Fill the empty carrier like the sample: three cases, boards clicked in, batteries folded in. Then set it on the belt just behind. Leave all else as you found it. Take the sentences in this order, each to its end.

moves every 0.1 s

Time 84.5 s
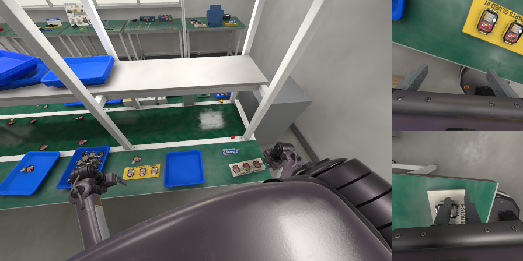C554 R607698325500600500527500404024e559624253 L392682289500600500594500535110e445625216

R490501496
R490504496
R491506496
R491506497
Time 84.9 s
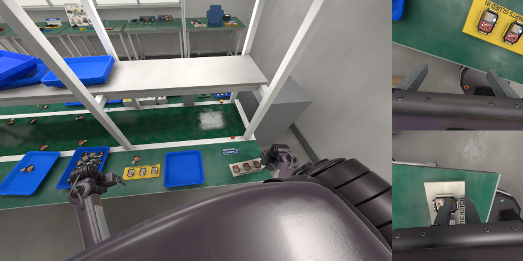C554 R602699324500600500527500404024e558625250 L392682289500600500594500535110e445625216

R493504497
R495503498
R498502499
R500502499
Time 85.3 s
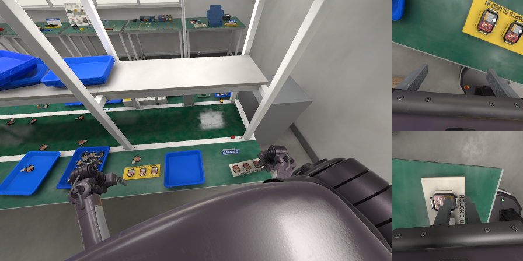C554 R600701323500600500527500404024e558624249 L392682289500600500594500535110e445625216

R500501499
hold
hold
R497492500498501508500
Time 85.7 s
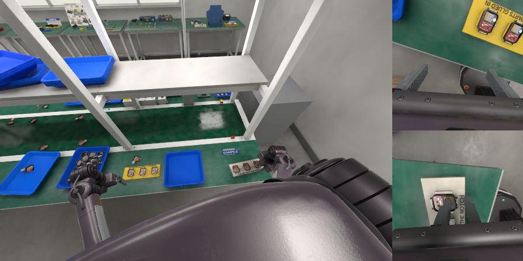C554 R600701323499600500527500404024e558624249 L392682289500600500594500535110e445625216

R493485500495502517500
R486488502493503527500
R481495503492503533500
R481498505493502530500
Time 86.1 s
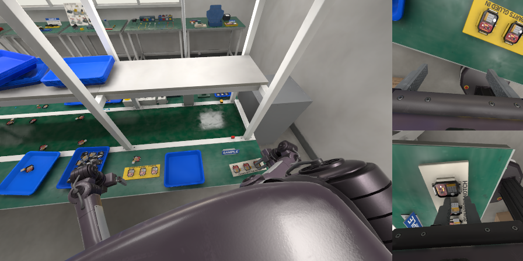C554 R595698324464593492522500403024e553623273 L392682289500600500594500535110e445625216

R486498504494501522500
R493498501497501512500
hold
hold
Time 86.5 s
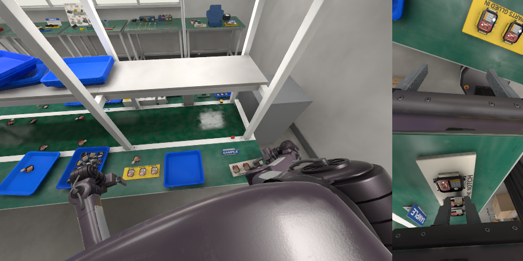C554 R591697325445583488521500402024e558620281 L392682289500600500594500535110e445625216

hold
R499499499
hold
R498502498
